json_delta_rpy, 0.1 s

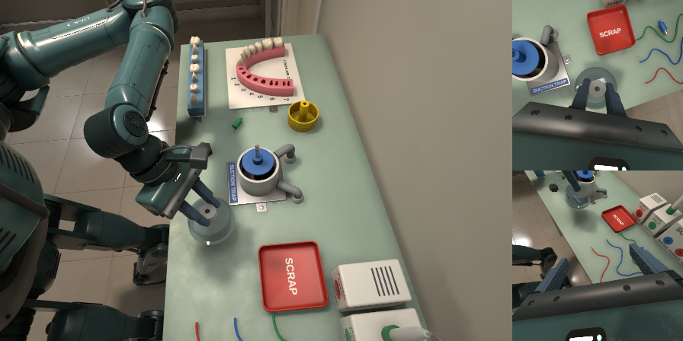R 315 -258 162, 49 63 -60, 87 -41 28, 110. L 410 2 131, 42 -22 -88, -49 -87 -1, 28. Base. Camera 490 -208 609, 3 51 -86, 100 -9 -2

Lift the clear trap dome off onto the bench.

{"left": {"position": {"x": -0.7, "y": -0.5, "z": -15.7}, "rotation": {"roll": 0.1, "pitch": 0.0, "yaw": -1.0}, "grip": 0.00}}
